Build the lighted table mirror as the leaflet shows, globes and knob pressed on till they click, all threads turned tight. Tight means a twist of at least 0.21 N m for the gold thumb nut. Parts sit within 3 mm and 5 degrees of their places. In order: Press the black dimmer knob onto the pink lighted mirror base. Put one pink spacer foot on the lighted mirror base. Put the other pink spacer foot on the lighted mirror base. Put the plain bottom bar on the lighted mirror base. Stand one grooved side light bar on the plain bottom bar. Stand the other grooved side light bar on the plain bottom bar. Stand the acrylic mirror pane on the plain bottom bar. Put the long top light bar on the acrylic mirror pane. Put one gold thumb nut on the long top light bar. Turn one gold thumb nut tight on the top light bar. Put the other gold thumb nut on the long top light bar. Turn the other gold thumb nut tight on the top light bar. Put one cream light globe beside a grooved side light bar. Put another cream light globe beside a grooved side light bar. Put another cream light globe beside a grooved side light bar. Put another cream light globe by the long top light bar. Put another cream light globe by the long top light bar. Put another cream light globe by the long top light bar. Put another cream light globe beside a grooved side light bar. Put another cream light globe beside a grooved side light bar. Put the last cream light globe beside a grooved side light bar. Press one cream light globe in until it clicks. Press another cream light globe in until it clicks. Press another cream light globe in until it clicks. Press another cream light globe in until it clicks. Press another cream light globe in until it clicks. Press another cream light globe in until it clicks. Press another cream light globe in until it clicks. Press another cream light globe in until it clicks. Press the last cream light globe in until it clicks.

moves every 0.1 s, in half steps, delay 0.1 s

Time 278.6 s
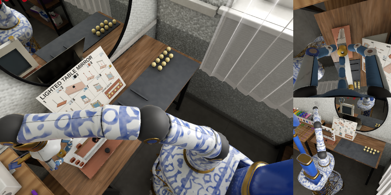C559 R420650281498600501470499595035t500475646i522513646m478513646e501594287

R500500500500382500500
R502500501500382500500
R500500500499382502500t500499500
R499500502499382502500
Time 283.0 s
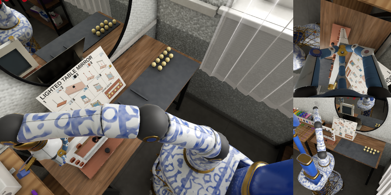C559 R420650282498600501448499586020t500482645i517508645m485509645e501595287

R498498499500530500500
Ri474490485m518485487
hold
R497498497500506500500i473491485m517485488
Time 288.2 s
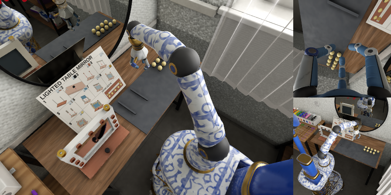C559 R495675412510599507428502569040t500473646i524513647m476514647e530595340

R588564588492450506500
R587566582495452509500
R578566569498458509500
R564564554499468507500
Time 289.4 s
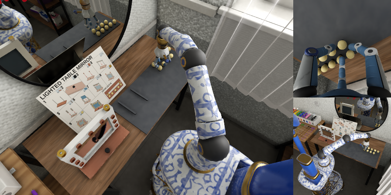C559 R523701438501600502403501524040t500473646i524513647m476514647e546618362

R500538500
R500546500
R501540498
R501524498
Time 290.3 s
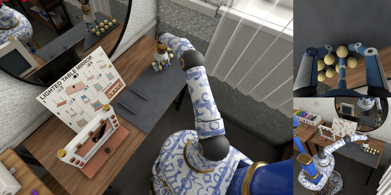C559 R523710438501600502403501523035t500475646i522513647m478513647e545621364

Rt500504500i496498500m505497500
Rt500504500i496498500m505497500
Ri496498500
Rt500502499i497498498m504498498
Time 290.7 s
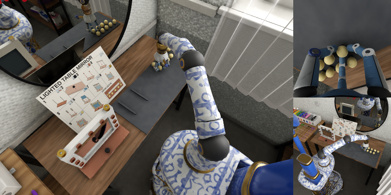C559 R523710438501600502403501523027t500479647i519511647m481511648e545621364

Rt500505497i491495496m509495495
Rt500509495i487492493m514492492
Rt500510495i486493493
hold
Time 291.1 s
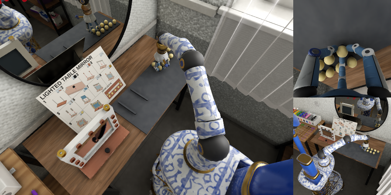C559 R523710438501600502403501523025t500480646i519510646m483510646e545621364

Rm512492494
hold
hold
R500488500
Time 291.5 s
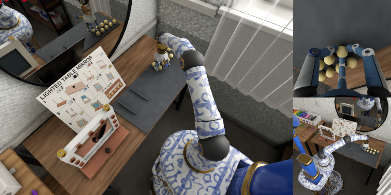C559 R523710438501600502403501523025t500480646i518510646m483510646e545621364

R498474499
R496460489498496499500
R491452474498492496500
R482442444496482489500
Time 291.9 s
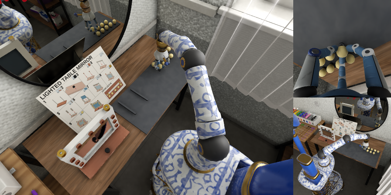C559 R522703435502600501402502521025t500480646i518510646m483510646e545616361

R473434415497472482500
R468430394500462476500
R470428383501454474500
R472428377505448473500
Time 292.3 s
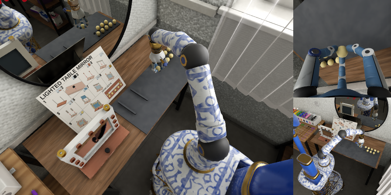C559 R517691418515599503401515500025t500480646i518510646m483510646e541602351

R475428374508444473500
R474432373510438471500
R472438371512432471500
R466448372514428472500
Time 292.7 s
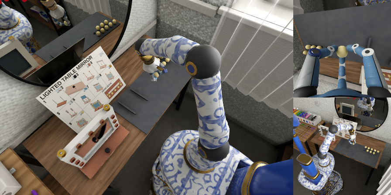C559 R512677393529594520414534463025t500480646i518510646m483510646e538583328

R458456372514426472500
R448468374512424471500
R442476375511424470500
R438484374512428468500
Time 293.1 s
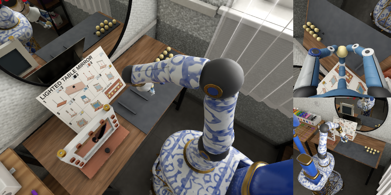C559 R500668364528583549459556428025t500480646i518510646m483510646e542572303

R437488372514430469500
R435492371515434471500
R437494372515436471500
R438500376521436470500e455512487
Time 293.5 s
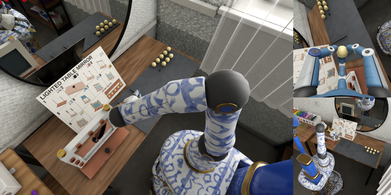C559 R488666341518572567502568427025t500480646i518510646m483510646e541572296

R439504379524436473500
R438508386527436476500
R438512392527436478500
R437522399528436480500
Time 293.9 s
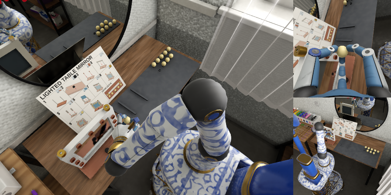C559 R472667314492554584550575456025t500480646i518510646m483510646e526577292

R436530401528436480500
R434542399530434481500
R434552399529434483500
R437564399527434481500
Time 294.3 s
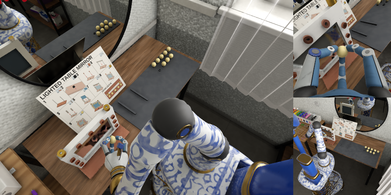C559 R459673295463540584569572495025t500480646i518510646m483510646e514584286

R441572400526436480500
R444578403524436481500e440568453
R445578414523440480500e449566461
R437568444519450485500e462554480
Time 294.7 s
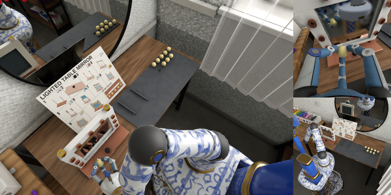C559 R444689271431533565569556545025t500480646i518510646m483510646e497601273

R433552479513462488500
R442530508507478492500
R459510522
R477500523
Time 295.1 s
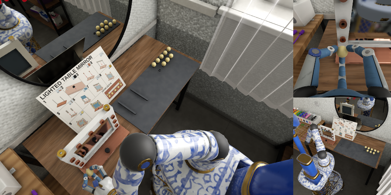C559 R433696269423532555563548560025t500480646i518510646m483510646e493607273

hold
hold
hold
hold
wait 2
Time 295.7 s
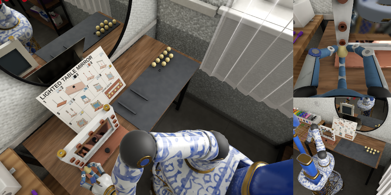C559 R432696270423533554563549560025t500480646i518510646m483510646e493606274

R500500503
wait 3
R493500505
R488502508
R486502509
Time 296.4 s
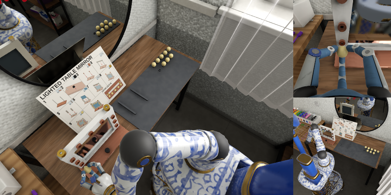C559 R431696271423533555563549560025t500480646i518510646m483510646e493606275

R491500508
R493498505
R496496502502498501500
R497496500502498504500
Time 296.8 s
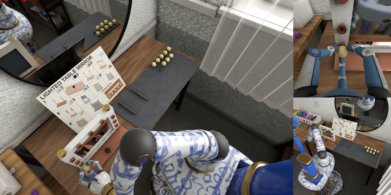C559 R429696273423533555563549560025t500480646i518510646m483510646e492606275

R499498502506500508500
R499504502518498513500
R499510502535496515500
R499514502560492505500e475570446
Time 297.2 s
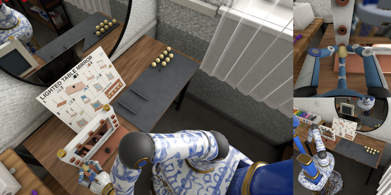C559 R428697273420523556559547566025t500480646i518511646m482510646e490612270

R496514502580490491500e482570442
R496510505588492473500e494550447
R497506503587496459500e504526456
R497502503579500452500
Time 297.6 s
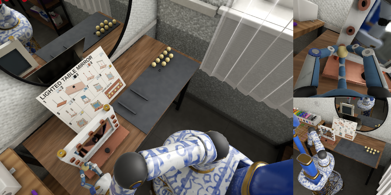C559 R428698273418501557557507582025t500480646i518511646m482510646e488622262

R497500503568500453500i488492494
R497498503542500470500
R497498503516500488500
hold
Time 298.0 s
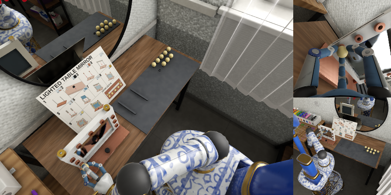C559 R427699273418498557551453572025t500480646i518510646m482510646e490623256

hold
Rt500507497i491495496m510495495
R499500502t500502499i497498499m504498499
Rt500499500i501500500m499500500
Rt500499500i501501500m499501500
Rm500500499
Rm499500500
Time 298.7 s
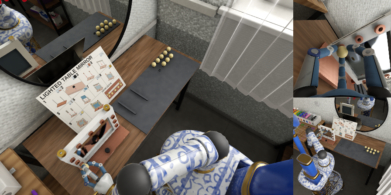C559 R427699273418498557551451571029t500478646i519511646m480511646e490623255

Rt500496500i503502500m497502500
Rt500492500i507504500m493505500
Rt500492500
Rt500496501
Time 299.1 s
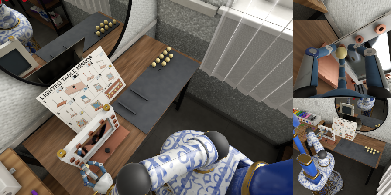C559 R427699273418498557551451571038t500473646i523513646m477513646e490623256

R501500498i502501501m499501501
R507500495
R512498492
R520498486
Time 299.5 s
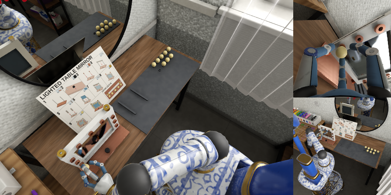C559 R428699272418498557551451571044t500470647i526515647m474515647e490623255

R528498480500502500500t500502500i498499500m502499500e502498494
R537496474t500504499i495497498m505497498
R542486476499506502500t500501500i498499500m501499500
R543452490498518506500e532464472
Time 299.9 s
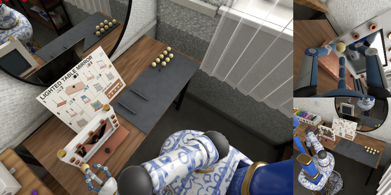C559 R434698268418498558551452571038t500473646i524514646m477514646e491622254

R540416512495534509500e542434486
R536390532491544511500e534422522
R531380549489552509500e529418549
R534380562486554507500
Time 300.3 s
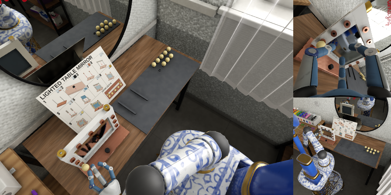C559 R443681272435498576569459559040t500472647i524514647m476514647e497611252

R539382564480556504500
R547388568475556504500
R554394572470554503500
R559406576463552505500
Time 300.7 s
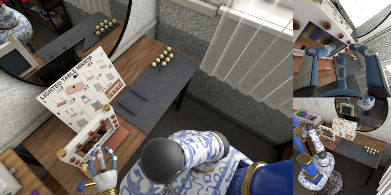C559 R455655288472513595590469531040t500472647i524514647m476514647e511588268

R560418583457550507500
R555434591454546513500
R555448601455544521500
R550464613455542533500
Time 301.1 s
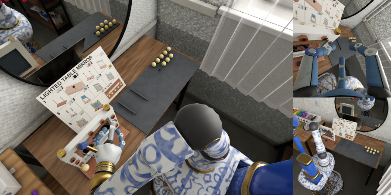C559 R468642307500542591598484508040t500472647i524514647m476514647e530575281

R543478626460540542500
R537496631466540547500
R531516631472544547500
R523540625470550540500
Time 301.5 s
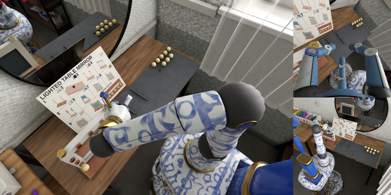C559 R476641330506563577598511483040t500472647i524514647m476514647e544570287

R517560619467554532500
R508574611465556528500
R504584605463556524500
R498592602462554522500
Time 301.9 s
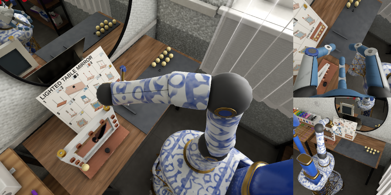C559 R480654354516582555579522444040t500472647i524514647m476514647e541571294

R494596601465554522500
R492600600467552522500
R492600600469548523500
R494600601473544524500
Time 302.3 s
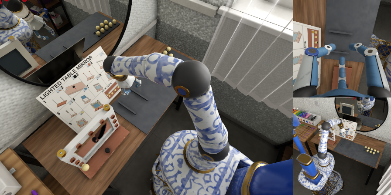C559 R479675374518595525549514414040t500472647i524514647m476514647e527580311

R495598600476542524500
R499590589482536524500
R502578579486530522500
R504556556491522516500
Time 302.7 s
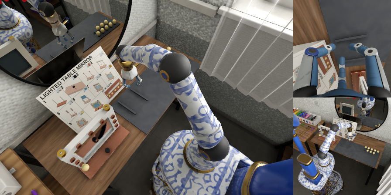C559 R478695395504600505518504402040t500472647i524514647m476514647e521598337

R502538537494514510500e498534533
R498518517498506506500e497516513
hold
R500500500
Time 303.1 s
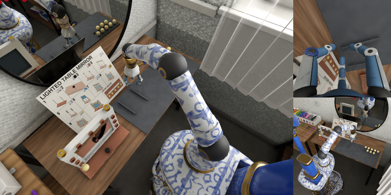C559 R478700400500600502511502401040t500472647i524514647m476514647e521602341

hold
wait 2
R500500497
hold
hold
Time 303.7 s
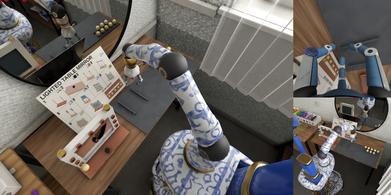C559 R478700400500600502512502401040t500472647i524514647m476514647e521602341

hold
B500497500
B500490500
B500479500
B500468500
